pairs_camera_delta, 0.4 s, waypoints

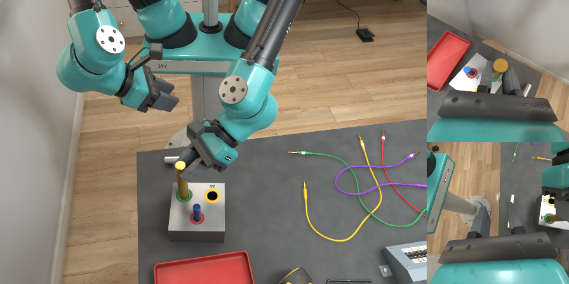R -101 -100 751, 74 22 63, 29 74 -61, 35. L -56 57 700, -71 67 21, -48 -68 56, 21. Camera 732, 0 -63 -77

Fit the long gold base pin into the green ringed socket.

L: position x=+0 y=+6 z=+8 rotation rx=+0.0 ry=-0.1 rz=+0.1 grip=-21
